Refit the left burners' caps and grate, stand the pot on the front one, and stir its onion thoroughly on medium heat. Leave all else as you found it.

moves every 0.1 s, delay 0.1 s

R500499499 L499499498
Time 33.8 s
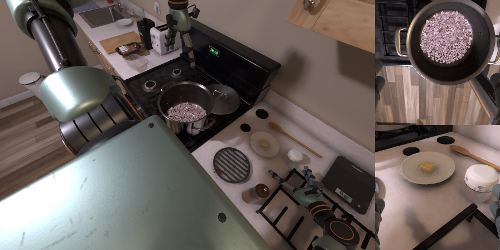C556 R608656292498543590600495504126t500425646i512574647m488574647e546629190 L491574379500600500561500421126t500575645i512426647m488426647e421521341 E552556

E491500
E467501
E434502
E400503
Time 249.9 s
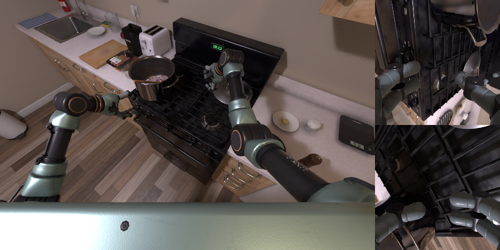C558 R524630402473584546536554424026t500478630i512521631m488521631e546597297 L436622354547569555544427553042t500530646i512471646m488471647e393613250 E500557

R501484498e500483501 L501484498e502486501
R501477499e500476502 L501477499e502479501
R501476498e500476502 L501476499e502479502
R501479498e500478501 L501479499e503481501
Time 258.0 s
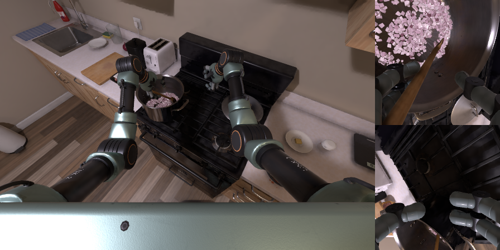C558 R524630402473584546536554424026t500478630i512521631m488521631e546598297 L462632388531587539554451568042t500530646i512471646m488471647e442607289 E500557

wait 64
L501500499
L502502500
L503503501
L503503502
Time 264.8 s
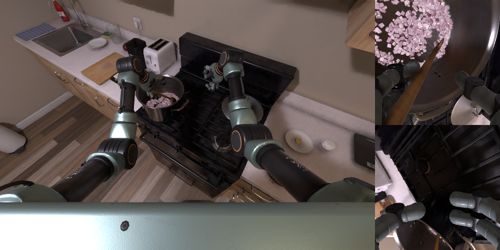C558 R524630402473584546536554424026t500478630i512521631m488521631e546598297 L462632388531587539555451568042t500530646i512471646m488471647e443607289 E500557

hold
hold
hold
hold
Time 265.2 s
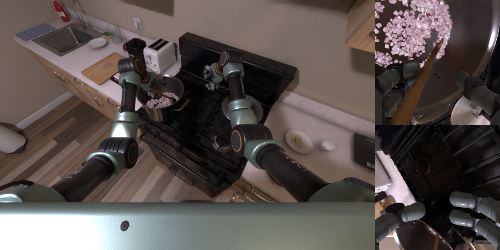C558 R524630402473584546536554424026t500478630i512521631m488521631e546598296 L463633389531587539555451568042t500530646i512471646m488471647e443607289 E500557

hold
hold
Lt500495500
Lt500482500
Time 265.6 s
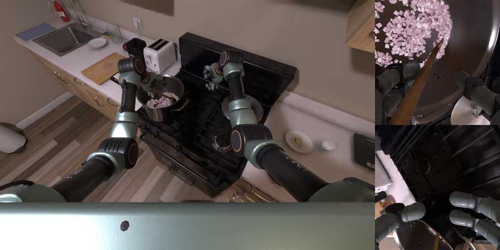C558 R524630402473584546536554424026t500478630i512521631m488521631e546598297 L463633389531587539554451568042t500530646i512471646m488471647e443607290 E500557

Lt500473491
Lt500471487
Lt500474485
Lt500479487
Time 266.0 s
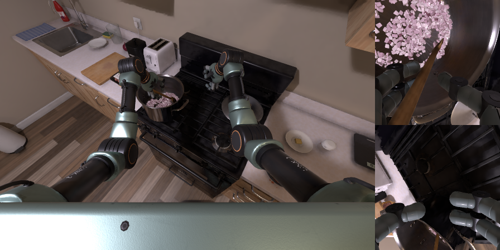C558 R524630402473584546536554424026t500478630i512521631m488521631e546598297 L463633389531587539554451568012t500500636i512471646m488471647e443607290 E500557

hold
Lt500485491
Lt500485492
Lt500483486i500503500
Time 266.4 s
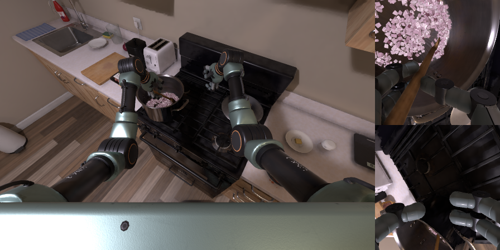C558 R524630402473584546536554424026t500478630i512521631m488521631e546598297 L463633389531587539554450567001t500488631i512470647m488471647e443607289 E500557

Lt500483484
Lt500488489i501506499
Lt500493493i501507499
hold
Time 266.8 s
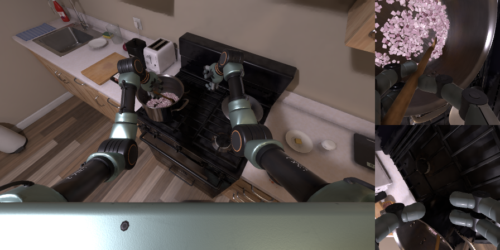C558 R524630402473584546536554424026t500478630i512521631m488521631e546598297 L463633389532586541554449567001t500486633i512468647m488470647e443607289 E500557

hold
hold
hold
hold
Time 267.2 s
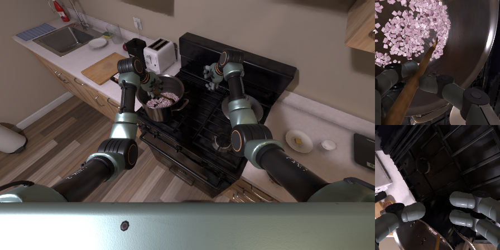C558 R524630402473584546536554424026t500478630i512521631m488521631e546598297 L463633389532586540554449567001t500487633i512469647m488470647e443607289 E500557

L500501499498500501500
hold
hold
hold
